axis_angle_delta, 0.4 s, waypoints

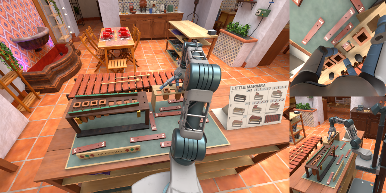R 607 -164 219, 0 0 -100, 100 1 0, 33, tips 0 -12 158, 126 0 136, 0 40 158, -126 0 136. Base. Head -8 43. Camera 23 151 723, 73 -10 -68, -14 -99 0

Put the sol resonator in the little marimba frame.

position: -0.3 1.0 12.5; rotation: -0.47 -0.88 -0.04 0.1; gripper: 1.8; thumb: 0.0 0.6 -0.3; index: 0.0 0.0 0.0; middle: 0.0 -1.2 -0.3; ring: 0.0 0.0 0.0
base: 0.0 0.0 0.0
